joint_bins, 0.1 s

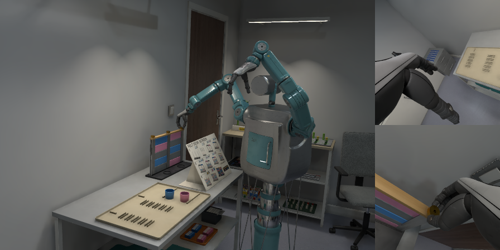R joints 27 136 -57 112 82 -39 81, 255 -669 280, -1 1 -100, 32 -95 -1, 19, tips 15 31 124, 21 66 125, 4 64 125. L joints 131 26 -63 70 79 -115 42, 479 184 624, 0 0 -100, -100 0 0, 96, tips 15 12 123, 21 -106 124, 4 -106 125. Torso joints 348. Base. Camera 1537 1370 750, -54 -82 -18, -84 54 4

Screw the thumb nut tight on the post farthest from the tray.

114 124 143 121 137 103 158 11 128 128 128 128 128 128 128 128 128 128 128 128 128 128 128 128 255 128 128 128 128 128 128 128 128 128 128 128 128 128
